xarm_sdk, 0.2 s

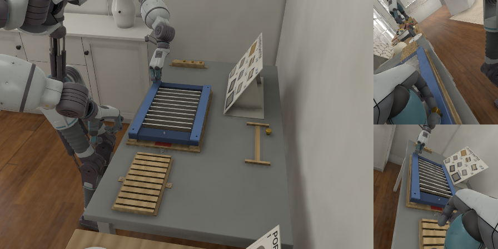R 336 -452 991, 0 0 -100, 47 88 0, 29, tips 24 24 134, 24 93 136, 9 55 93. L 354 192 865, 2 -4 -100, 1 100 -4, 1, tips 24 -42 132, 27 -71 135, 9 -56 78. Base. Camera 757 -1329 1736, -13 80 -59, 99 16 0
right.set_servo_cartesian([336.4, -452.4, 991.2, -179.8, -0.2, 151.8])
right.set_gripper_position(210)
right.move_thumb(23.9, 23.8, 133.7)
right.move_index(24.4, 92.6, 135.5)
right.move_middle(8.6, 54.6, 93.0)
left.set_servo_cartesian([353.5, 192.1, 864.6, -177.6, 1.1, 179.3])
left.set_gripper_position(5)
left.move_thumb(24.5, -42.2, 132.1)
left.move_index(27.1, -70.6, 135.0)
left.move_middle(8.8, -56.1, 78.0)
base.move(0.0, 0.0, 0.0)

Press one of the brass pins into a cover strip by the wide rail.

right.set_servo_cartesian([336.7, -452.1, 991.4, -179.8, -0.1, 151.8])
right.set_gripper_position(211)
right.move_thumb(24.0, 23.9, 133.7)
right.move_index(24.5, 93.6, 135.5)
right.move_middle(8.6, 54.4, 92.3)
left.set_servo_cartesian([353.3, 192.4, 862.2, -177.6, 1.1, 179.2])
left.set_gripper_position(0)
left.move_thumb(25.5, -50.7, 129.1)
left.move_index(29.1, -61.7, 131.0)
left.move_middle(8.7, -56.1, 77.9)
